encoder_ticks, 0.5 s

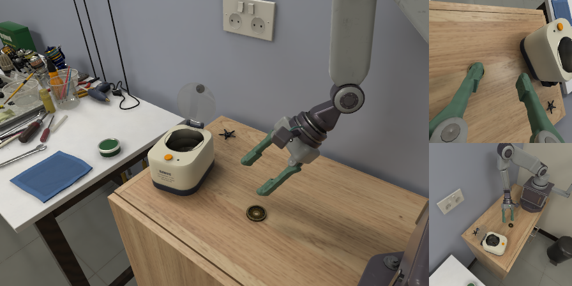R joints 32 56 137 -59 -45 136, 343 -58 87, 48 41 -77, 84 -47 28, 57. Camera 115 339 511, 51 -61 -61, -78 -63 -3
2410,2685,3611,1378,1535,3598,57

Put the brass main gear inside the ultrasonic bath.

2534,2825,3551,1183,1431,3754,60
